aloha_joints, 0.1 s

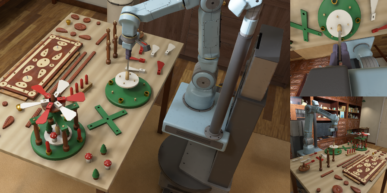R joints -5 4 23 110 -24 78 7, 395 169 219, 1 0 -100, 0 -100 0, 7. Torso joints 372. Base. Camera -42 1327 1163, 20 -69 -69, -93 -35 8
[-0.087, 0.063, 0.400, 1.926, -0.412, 1.360, 0.115, 0.09, 0.372, 0.000, 0.000, 0.000]

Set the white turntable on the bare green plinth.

[-0.096, 0.050, 0.406, 1.963, -0.396, 1.331, 0.138, 0.00, 0.372, 0.000, 0.000, 0.000]
